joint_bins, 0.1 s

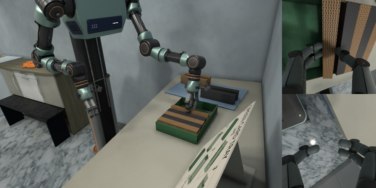R joints -43 7 135 0 -74 22, 261 -266 106, 30 -6 -95, 91 -27 30, 40, tips 0 -29 130, 12 28 131, -12 28 131. L joints 28 -7 58 11 -84 98, 570 106 67, 4 -29 -96, 9 -95 29, 29, tips 0 23 146, 12 -23 147, -12 -23 147. Torso joints 875. Base. Camera 953 -610 547, -64 63 -43, 73 68 -9

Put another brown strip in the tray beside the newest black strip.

128 128 128 128 128 128 80 128 128 128 128 128 128 128 128 128 129 125 129 125 126 130 73 128 129 128 128 127 128 128 127 128 128 128 128 128
